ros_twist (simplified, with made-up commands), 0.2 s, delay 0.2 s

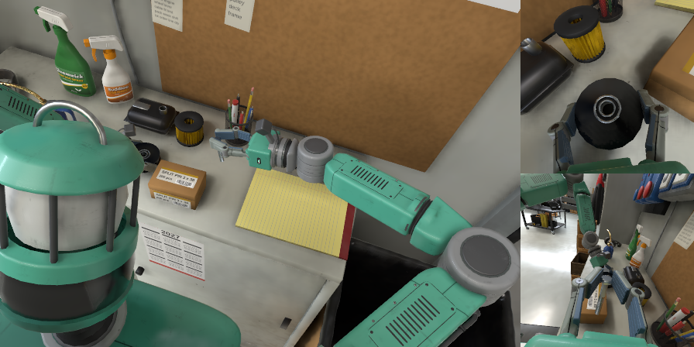R 481 -16 1249, 5 98 -17, 100 -5 -1, 16. L 535 212 1027, 57 -45 -69, -62 -78 0, 86. Base. Camera -45 -204 1863, 60 9 -79, 29 -95 11

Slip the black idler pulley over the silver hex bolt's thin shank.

right_twist: {linear: {x: 0.000, y: 0.000, z: 0.000}, angular: {x: 0.00, y: 0.00, z: 0.00}}
right_gripper: {position: 0.007}
left_twist: {linear: {x: -0.050, y: -0.077, z: 0.162}, angular: {x: -0.13, y: 0.00, z: -0.29}}
left_gripper: {position: 0.072}
cmd_vel: {linear: {x: 0.000, y: 0.000}, angular: {z: 0.00}}
